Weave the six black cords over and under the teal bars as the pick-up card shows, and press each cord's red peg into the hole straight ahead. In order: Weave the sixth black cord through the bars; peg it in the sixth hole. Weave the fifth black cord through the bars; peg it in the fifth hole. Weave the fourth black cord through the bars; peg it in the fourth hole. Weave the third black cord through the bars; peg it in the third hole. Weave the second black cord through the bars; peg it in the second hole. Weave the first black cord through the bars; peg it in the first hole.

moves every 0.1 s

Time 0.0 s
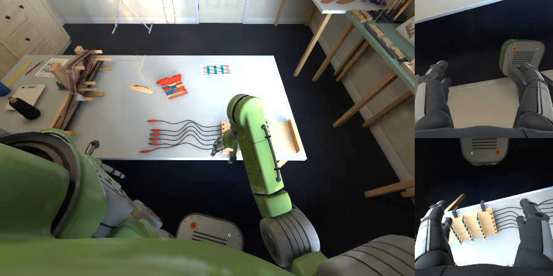C559 R525645318500600500403500524126t518426647i518574647m482574647r482426647e545611249 L398660301500600500597500476126t518574647i518426647m482426647r482574647e456616255

R501500499 L500499499
R509502502500499500500 L495499502
R521506506500498500500e502500501 L487500506500499500500e487505510
R533510510500498500500e503499500 L483500505500497500500e486506511
R541512512500497500500 L485499498500496500500e490504507
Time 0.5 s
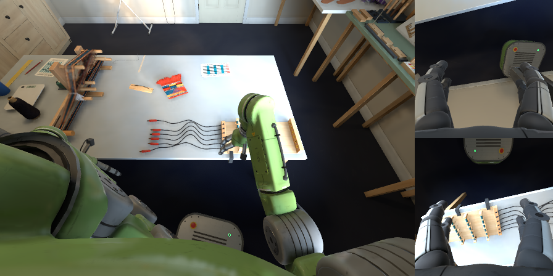C559 R535648321500600499402500522126t518426647i518574647m482574647r482426647e547610249 L393659303500600500598500478126t518574647i518426647m482426647r482574647e452617258

R545510511501497500500e505501502 L485499486500493500500e496501502
R547508507501496500500 L484499473500489501500
R548505501501496500500 L483499461500485501500
R549503496500496499500 L485499452500482500500
R548501492500497499500 L489499454500482500500
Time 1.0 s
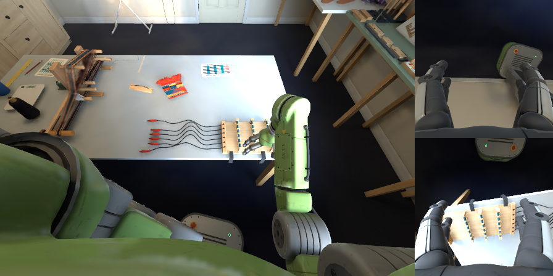C559 R559651323499600500401499515126t518426647i518574647m482574647r482426647e552610249 L384659286501600500600499503126t518574647i518426647m482426647r482574647e451618257

R547500490500497499500 L493499461500485500500
R547499489500496499500 L497500475499491500500
R547499488500496499500 L499500489
R542500489500497499500
R536500490500498499500
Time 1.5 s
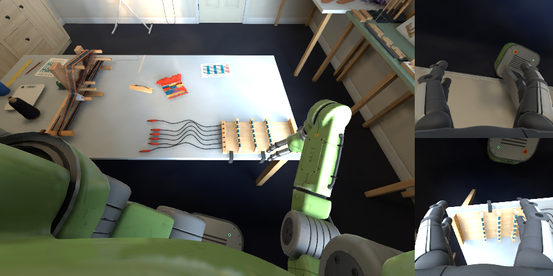C559 R582652317499600500400499509126t518426647i518574647m482574647r482426647e556609247 L382659277501600500599500514126t518574647i518426647m482426647r482574647e453618256

R524499493500498499500
hold
R501500499
hold
hold
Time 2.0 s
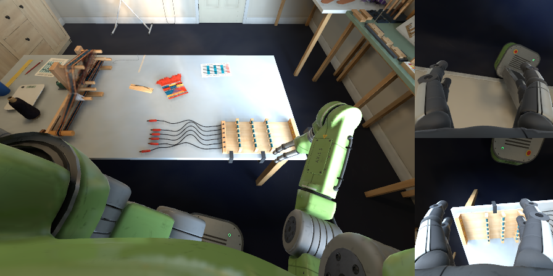C559 R587651316500600500400500507126t518426647i518574647m482574647r482426647e557608248 L382659278500600500599500514126t518574647i518426647m482426647r482574647e453618256

R500499499 B502503500
B508510501
B516520503
L498502502500500500500 B524530504
L496503504 B531539505
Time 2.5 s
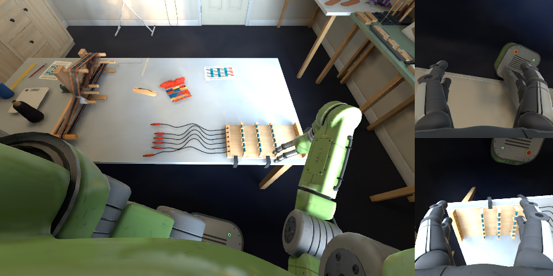C559 R586651317500600501400500507126t518426647i518574647m482574647r482426647e557608247 L382659278500600501599500514126t518574647i518426647m482426647r482574647e453618256

B536545506
B539550507
B541552507
B541552507
B539550506
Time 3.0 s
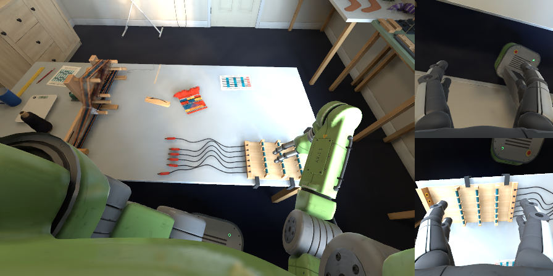C559 R587651316500600500400500507126t518426647i518574647m482574647r482426647e560608244 L383659277500600500599500514126t518574647i518426647m482426647r482574647e455618253

B536546506
B532540505
B526532505
B518523503
B510513502
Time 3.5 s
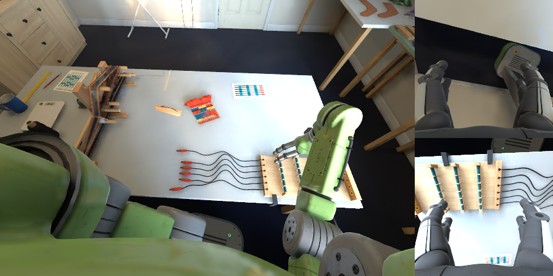C559 R587651315500600499400500507126t518426647i518574647m482574647r482426647e559608245 L383659276500600500599500514126t518574647i518426647m482426647r482574647e455618253

hold
hold
hold
hold
hold
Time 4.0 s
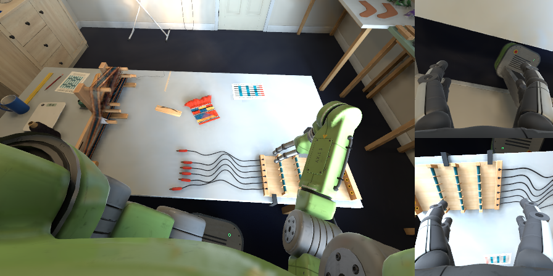C559 R586651316500600500400500507126t518426647i518574647m482574647r482426647e556608248 L382659278500600500599500514126t518574647i518426647m482426647r482574647e452618257

hold
hold
hold
hold
hold
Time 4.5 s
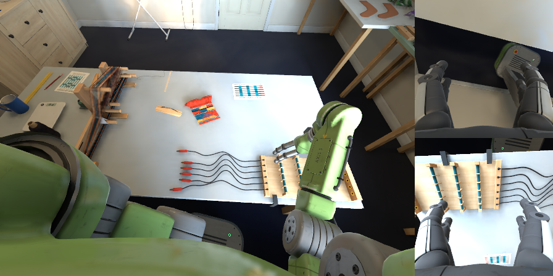C559 R587651316500600500400500507126t518426647i518574647m482574647r482426647e557608248 L382659277500600500599500514126t518574647i518426647m482426647r482574647e453618256

R500503499e500504500 L500503499e500504500
R500510500e500510500 L500510500e500510500
R500518500e500518500 L500518500e500518500
R500524499e500523500 L500524499e500523500
R500528499e500527499 L500529499e501527500
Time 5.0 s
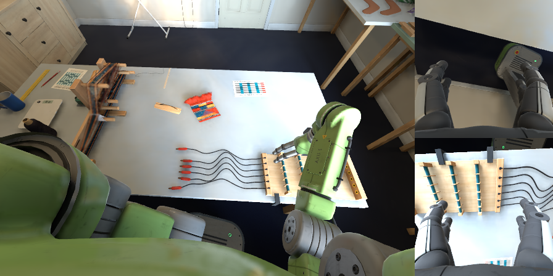C559 R587652316500600500400500507126t518426647i518574647m482574647r482426647e557607247 L382660277500600500599500514126t518574647i518426647m482426647r482574647e453617256

R500526499e500526500 L500527499e500526500
R500524499e500524500 L500524499e500524500
R500522499e500522500 L500521499e500522500
R500522499e500522500 L500521499e500522500
R500521499e500522500 L500521499e500522500
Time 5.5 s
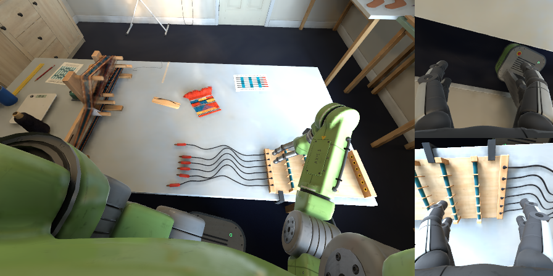C559 R587653316500600500400500507126t518426647i518574647m482574647r482426647e557608247 L382661277500600500599500514126t518574647i518426647m482426647r482574647e453618256

R500519500e500521500 L500520499e500521500
R500514500e500517501 L500514499e499518501
Re500509501 L500506499e499510501
R500501499 L500501500e500503500
Le500500500
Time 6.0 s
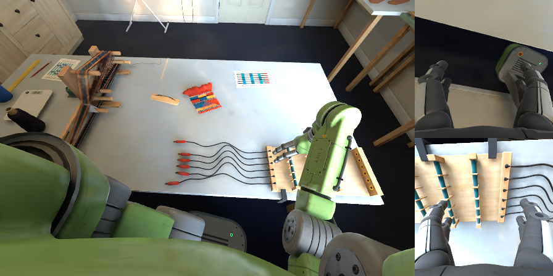C559 R587652316500600500400500507126t518426647i518574647m482574647r482426647e557609248 L382659277500600500599500514126t518574647i518426647m482426647r482574647e453619256

hold
L500500499
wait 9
R490501502500495500500t500502500i500498500m500498500r500502500
R478503506500489500500t500508500i500492500m500492500r500508500e496507501
R463505510500481500500t500512500i500488500m500488500r500512500
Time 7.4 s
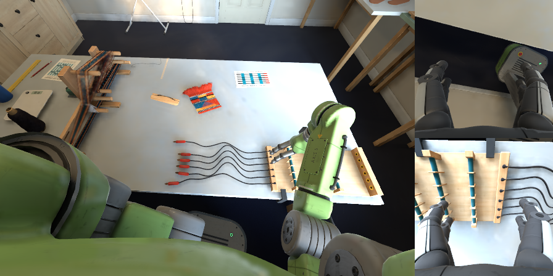C559 R582652317500600500400500500125t518429647i518571647m482571647r482429647e556609248 L382659277500600500599500514126t518574647i518426647m482426647r482574647e453618256

R451506514500475500500t500511500i500489500m500489500r500511500
R442507517500471501500t500508500i500489500m500489500r500511500
R438509519501469501500t500506500i500489500m500489500r500511500
R436509520501468501500t500505500i500489500m500489500r500511500
R436508520501467501500t500505500i500489500m500489500r500511500
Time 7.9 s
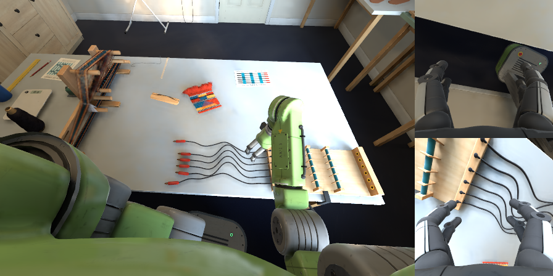C559 R553656327501600500413500451093t518443647i518553647m482553647r482447647e551611252 L382658277500600500599500514126t518574647i518426647m482426647r482574647e453618256

R436508521500467501500t500507500i500489497m500489497r500511497
R436508521500468501500t500508499i500489492m500489492r500511492
R436508521501469501500t500509500i500488487m500488487r500512487
R436508522501469501500t500509497i500489487m500489487r500512487
R436507522501469501500t500509493i500489491m500489491r500511491
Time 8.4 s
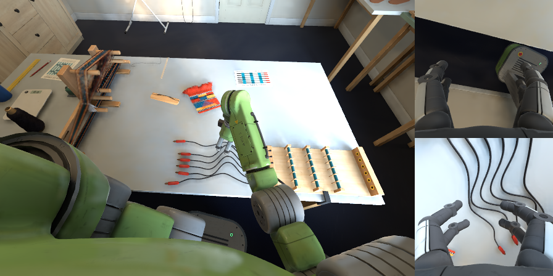C559 R520660338501600499454500411062t518455646i518534635m482534635r482466635e540610266 L382658277500600500599500514126t518574647i518426647m482426647r482574647e453618256

R436507522501469501500t500509490i500490496m500490496r500510496
R436508521501471502500t500511486i500491498m500491498r500509498
R437508521501475502500t500510490r500506499
R440510519501483501500t500509494i500494499m500494499r500506499
R446511516502491501500t500506499i500496500m500496500
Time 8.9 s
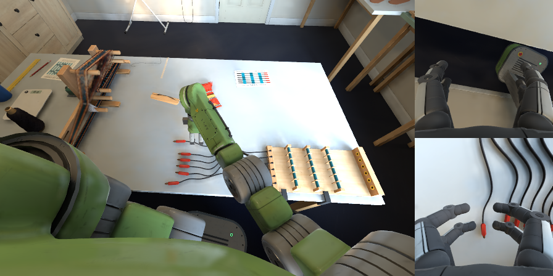C559 R487665349501600499499499400034t518471631i518522630m482522630r482478630e523604282 L383659277500600500599500514126t518574647i518426647m482426647r482574647e453618256

R458509511502496502500t500505500r500502500
R472506507t500506500
R486503504t500503499i500499499m500499499r500501499
R496501502t500504499i500495498m500495498r500505498
Rt500500501i500499500m500499500r500500501
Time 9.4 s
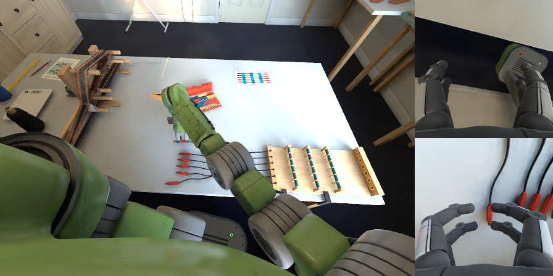C559 R473669353500600500503500400024t518478630i518518630m482518630r482481630e515600288 L383659277500600500599500514126t518574647i518426647m482426647r482574647e454618256

Rt500502500i500498500m500498500r500502500
Rt500501500i500503501m500503501r500498501
Rt500502500
hold
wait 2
R501498498
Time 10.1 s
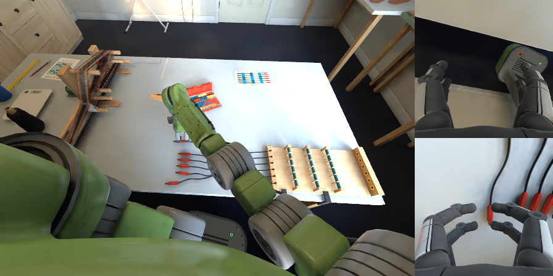C559 R473669353500600500503500400022t518481631i518519630m482519630r482481630e515601288 L383659277500600500599500514126t518574647i518426647m482426647r482574647e453618256

hold
hold
hold
R502510494
R504519489499500499500
R504522489
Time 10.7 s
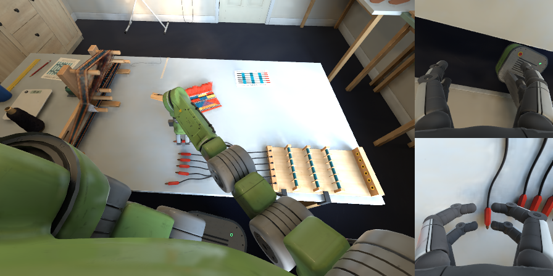C559 R474673351500600500503500400022t518481631i518520630m482520630r482481630e516603286 L383659277500600500599500514126t518574647i518426647m482426647r482574647e453618256

R502516493500501500500
R502514495
R501510497
R501505499
R501501500
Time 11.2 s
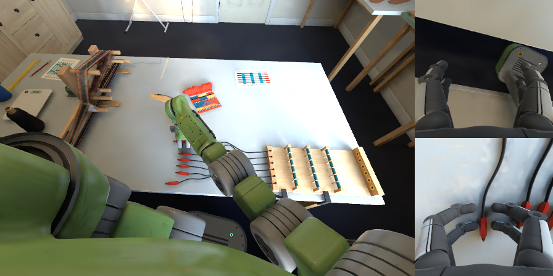C559 R475679349501600499502499400022t518481631i518520630m482520630r482481630e516606285 L383659277500600500599500514126t518574647i518426647m482426647r482574647e453618256

hold
Rt500503500i500498500m500498500r500502500
Rt500505500i500495500m500495500r500505500
Rt500505500
Ri500495500m500495500r500505500
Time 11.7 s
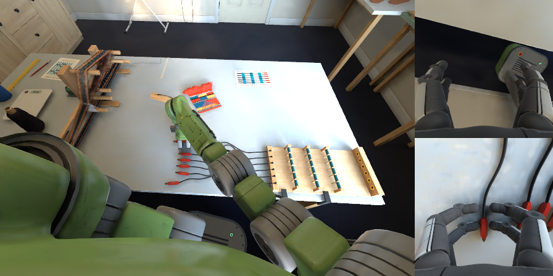C559 R475679349500600499502499400015t518485631i518516630m482516630r482484630e516606285 L383659277500600500599500514126t518574647i518426647m482426647r482574647e453618256

Rt500503500i500495500m500495500r500505500
Ri500495500m500495500r500505500
Rt500503500i500495500m500501500r500499500
Rt500503500i500495500
Rt500504500i500495500
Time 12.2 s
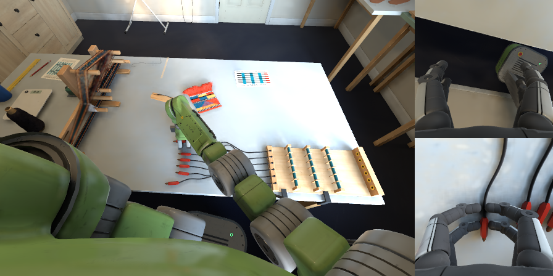C559 R475679349500600499502499400004t518489631i518509630m482515631r482486631e516606285 L383659277500600500599500514126t518574647i518426647m482426647r482574647e453618256

Rt500504500i500495500
Rt500504500i500495500
Rt500504500i500495500
Rt500505499i500497499
Rt500502498i500496498m500497499r500503499
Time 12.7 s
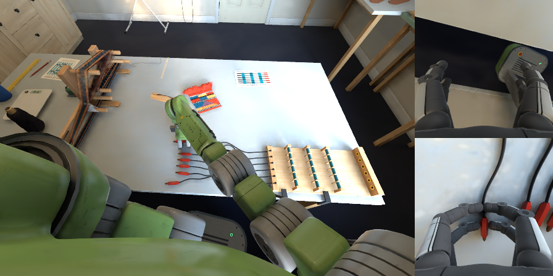C559 R475679350500600500502500400000t518492632i518507632m482515631r482485631e516606285 L383659277500600500599500514126t518574647i518426647m482426647r482574647e453618256

Rt500504496i500492495m500493497r500507497
Rt500505496i500491495m500492497r500507497
Rt500504497i500493496m500495498r500505498
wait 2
R500492499
R500484499i500493496
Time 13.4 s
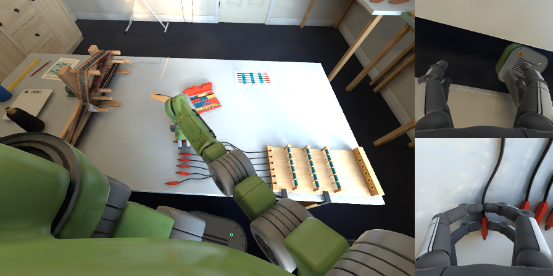C559 R475677349500600499502499400000t518492632i518506631m482512630r482488630e516606285 L383659277500600500599500514126t518574647i518426647m482426647r482574647e453618256

R501474499500501500500
R504470498500504500500t500505496i500492495m500495497r500505497
R509475497500511500500
R515483495500519500500m500495498r500505498
R523489493500529500500
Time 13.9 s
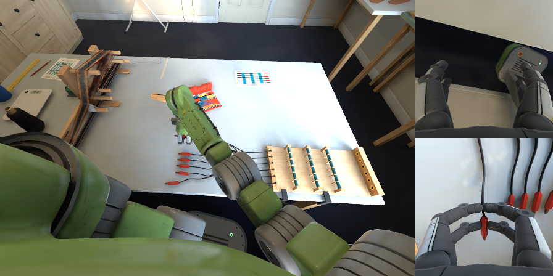C559 R479666348500600500482500402000t518491631i518506631m482512630r482488630e519605283 L383659277500600500599500514126t518574647i518426647m482426647r482574647e453618256

R529492492500537500500
R533495491500542499500
R534497490499544499500
R534498490499544500500
R534499490500544500500e518510487
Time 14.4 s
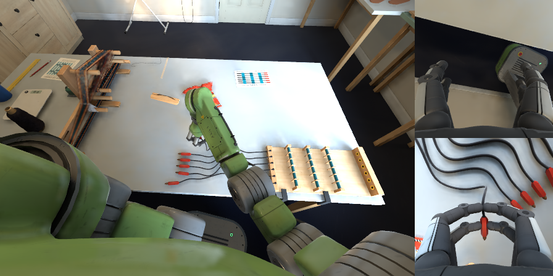C559 R496664343500600500419500442000t518491631i518506631m482512630r482488630e528612276 L383659277500600500599500514126t518574647i518426647m482426647r482574647e453618256

R533499491500544499500
R533499491500544499500
R533500491499544500500
R533499491499544500500
R534499492500544499500
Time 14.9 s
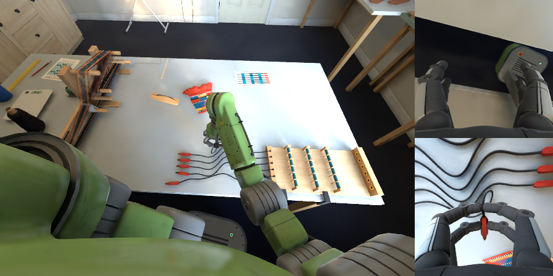C559 R513664339500600500402500518000t518491631i518506631m482512630r482488630e537618269 L383659277500600500599500514126t518574647i518426647m482426647r482574647e453618256

R533499492500544499500
R533500491500544499500
R533499492500544500500t500505497
R534499492500544500500
R534499492499544500500
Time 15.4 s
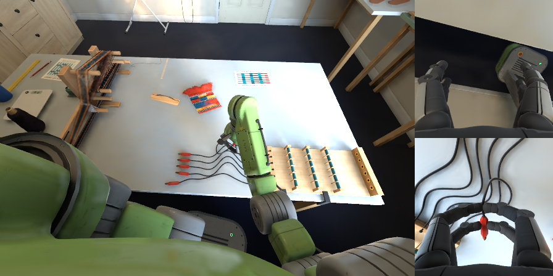C559 R530664335500600500445500584000t518492631i518506631m482512630r482488630e544624263 L382659277500600500599500514126t518574647i518426647m482426647r482574647e453618256

R534499492499544499500e511500491 Le500501500
R536499494500543499500e511498491
R546499496500535499500
R556499499500526501500
R555498501500514506500
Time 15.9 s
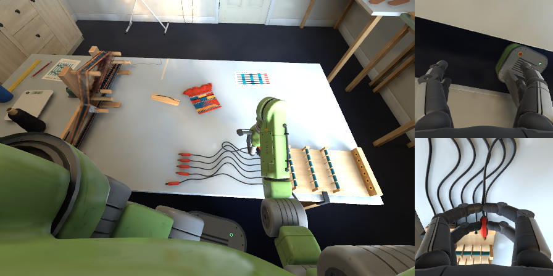C559 R554664333498600500505500600000t518492631i518506631m482512630r482488630e551625260 L383660277500600500599500514126t518574647i518426647m482426647r482574647e453620256

R548498502501505513500
R538497501501499519500
R530496499502498523500
R523496498502499523500
R518496498502499520500
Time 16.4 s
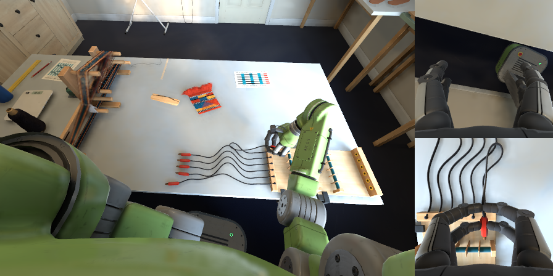C559 R569663333462593502505500600000t518492631i518506631m482512630r482488630e563624263 L382660277500600500599500514126t518574647i518426647m482426647r482574647e453619256

R511497499501499512500
R504499499500500505500
hold
hold
hold
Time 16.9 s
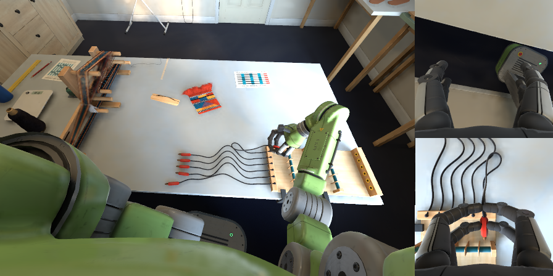C559 R571662333455589502505500600000t518492631i518506631m482512630r482488630e566623264 L382660277500600500599500514126t518574647i518426647m482426647r482574647e453619256

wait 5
R499499499
hold
hold
hold
R505507500500500503500
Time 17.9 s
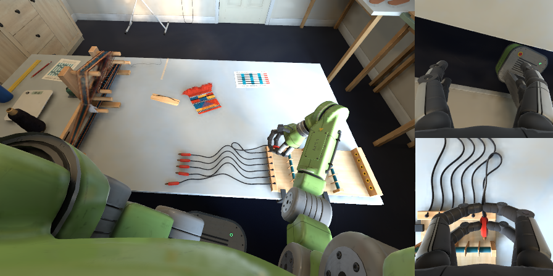C559 R571662333455589502505500600000t518492631i518506631m482512630r482488630e566623264 L382660277500600500599500514126t518574647i518426647m482426647r482574647e453619256

R510514500501500505500
R514515500501501505500
R516512499500501503500
R514509498500500500500
R510508498500500497500
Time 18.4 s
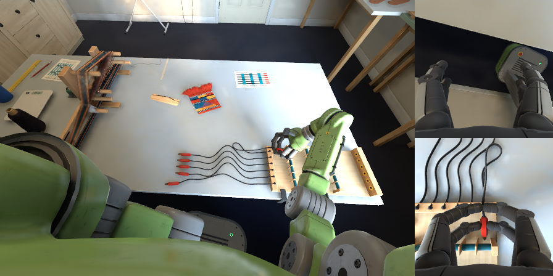C559 R577669333450587503505500600000t518492631i518506631m482512630r482488630e570625265 L382660277500600500599500514126t518574647i518426647m482426647r482574647e452619256

R507508499500500492500
R505508499500500487500
R503508499500500484500
R502508499499500482500
R501508499499500482500
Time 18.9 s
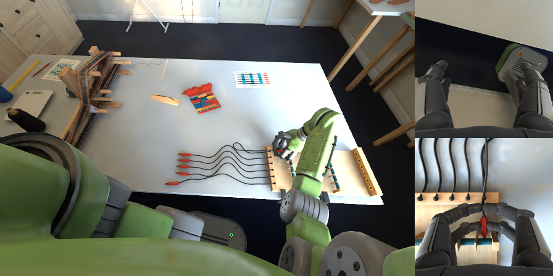C559 R580674333470596502505500600000t518492631i518506631m482512630r482488630e566627264 L382660277500600500599500514126t518574647i518426647m482426647r482574647e453619256

R501507499499501483500
R503508499499501483500
R505507499499500484500
R506505499500500489500
R506502499500500494500
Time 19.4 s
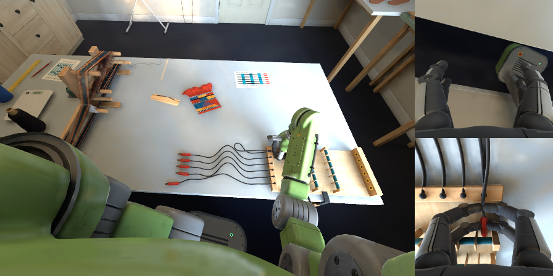C559 R583678333498600500506500600000t518492631i518506631m482512630r482488630e560630261 L382660277500600500599500514126t518574647i518426647m482426647r482574647e453619256

R505501499t500501498i500497497m500498498r500502498
Rt500494499i500506499m500503500r500497500
Rt500490500i500513500m500507501r500493501
Rt500490500i500514500m500507501r500492501
Rr500493501
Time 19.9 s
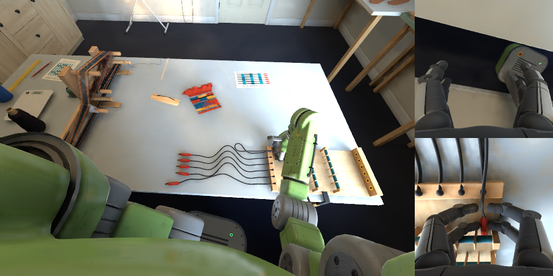C559 R584678333500600500506500600017t518483631i518516631m482517630r482483630e560630261 L382660277500600500599500514126t518574647i518426647m482426647r482574647e453619256

Ri500504500r500495500
Rr500496500
R500498499
R499489499
R497479499
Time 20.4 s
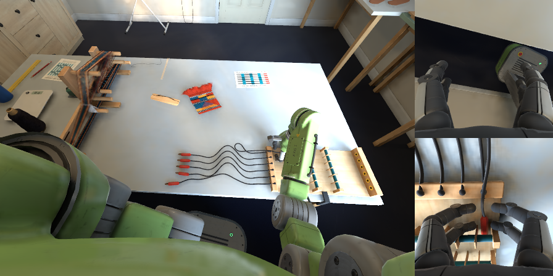C559 R584676333500600500506500600023t518480630i518520630m482520631r482478631e560630261 L382660277500600500599500514126t518574647i518426647m482426647r482574647e453619256

R499474500r500501500
R503477499r500502500
R511483499r500503500
R519489498
R530495498
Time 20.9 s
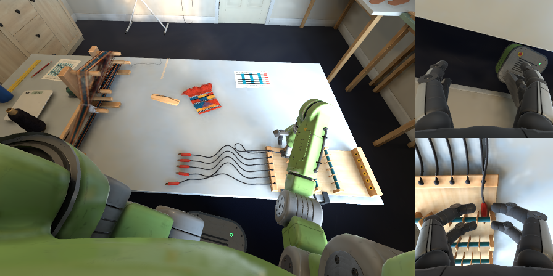C559 R588666333500600500506500600023t518480630i518520630m482520631r482480631e562625263 L382660277500600500599500514126t518574647i518426647m482426647r482574647e453619256

R537500497
R535501497
R527501498
R516500499
R506500499
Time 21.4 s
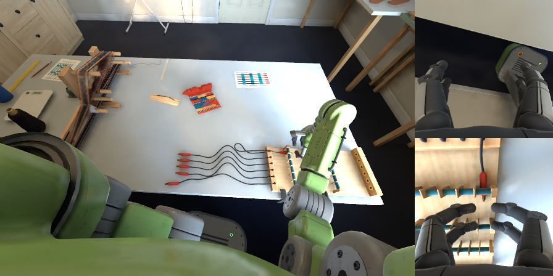C559 R602667332499600500506500600023t518480630i518520630m482520631r482480630e568623266 L382660277500600500599500514126t518574647i518426647m482426647r482574647e453619256

hold
hold
hold
R499511499
R498521499
